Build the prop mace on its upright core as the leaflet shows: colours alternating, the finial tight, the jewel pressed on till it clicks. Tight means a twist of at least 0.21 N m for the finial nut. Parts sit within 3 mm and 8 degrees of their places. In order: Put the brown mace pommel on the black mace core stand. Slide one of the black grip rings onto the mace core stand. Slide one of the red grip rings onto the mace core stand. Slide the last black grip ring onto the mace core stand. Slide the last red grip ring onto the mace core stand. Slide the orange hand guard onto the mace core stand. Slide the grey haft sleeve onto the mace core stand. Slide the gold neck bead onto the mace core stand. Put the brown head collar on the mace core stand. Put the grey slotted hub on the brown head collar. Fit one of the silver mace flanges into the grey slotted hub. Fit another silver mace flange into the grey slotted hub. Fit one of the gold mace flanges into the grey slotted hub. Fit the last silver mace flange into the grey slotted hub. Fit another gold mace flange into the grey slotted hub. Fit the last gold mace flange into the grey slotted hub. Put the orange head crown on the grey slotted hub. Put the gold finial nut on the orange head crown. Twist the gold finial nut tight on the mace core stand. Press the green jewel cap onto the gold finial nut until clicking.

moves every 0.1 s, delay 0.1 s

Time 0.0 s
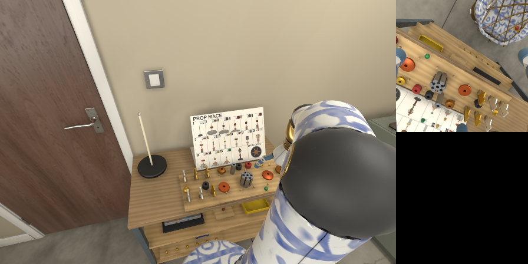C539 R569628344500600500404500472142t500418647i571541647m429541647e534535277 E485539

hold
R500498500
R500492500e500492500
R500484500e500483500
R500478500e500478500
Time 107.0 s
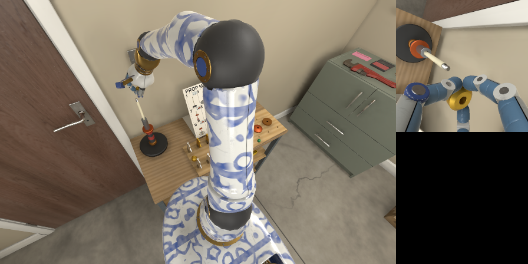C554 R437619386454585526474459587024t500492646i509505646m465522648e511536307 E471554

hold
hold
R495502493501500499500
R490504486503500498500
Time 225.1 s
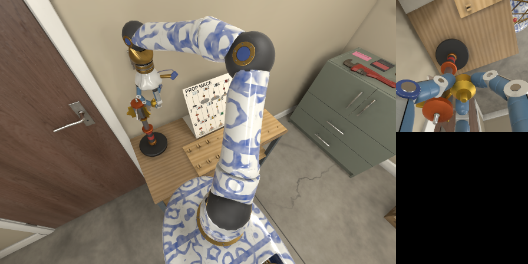C554 R454622374500600500469500405024t500482646i518511646m482511646e525551333 E471554

R466493506500463500500
R466498509500464500500e472524521
R467501510500467501500
R475502508500475501500
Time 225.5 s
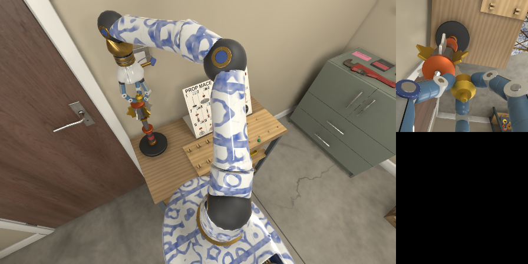C554 R440618376501600499524499403024t500482646i518511646m482511646e513560342 E471554

R484501505501483501500
R492501502501492501500
Rt500515492i480489488m518488489
R499499500501500500500t500512494i483491491m515490492
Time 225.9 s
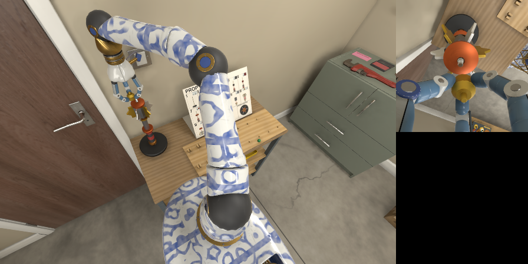C554 R432619378500600499549499413024t500482646i518511646m482511646e506565345 E471554

R500499500
Rm515491492
R501501502i485492492m514492492
R502502503t500512495i485492493m514492493
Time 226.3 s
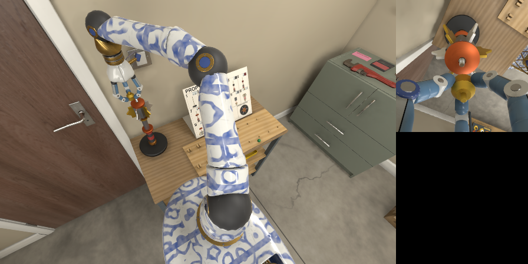C554 R432619378500600500549500413024t500482646i518511646m482510646e506565344 E471554

R502503504501500499500t500511495i486492493
R502503504m513492493
R502503504
R503503505
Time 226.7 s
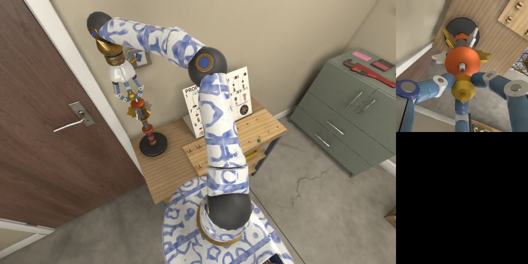C554 R433620380501600501549501413024t500481646i518511646m482510646e506565345 E471554

R503502505501500499500
R502503504
R501504503501500499500
R501504502
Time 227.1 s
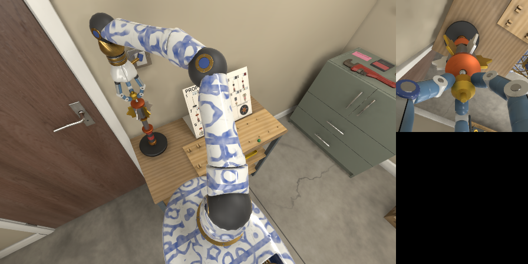C554 R434622382502600502549501413024t500481646i518511646m482510646e506566345 E471554

R501505501
R501505501
R500505501
R500505500
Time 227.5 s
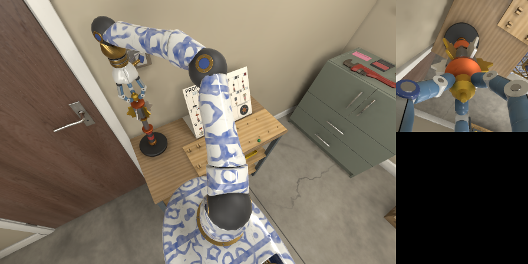C554 R434624383502600502549501413024t500481646i518511646m482510646e506566346 E471554

R500505499
R500505500
R500505500
R500503500i486491492m514492493
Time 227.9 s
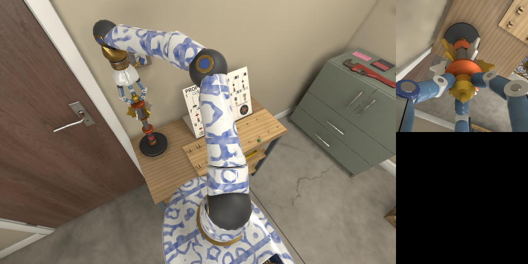C554 R434626383502600502549501413024t500482646i518511646m482510646e506567346 E471554

R500500500t500513494i484490491m516492492
Rt500514494i483490491m517491492
hold
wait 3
R500500500500523500500t500515492i481488489m519490490
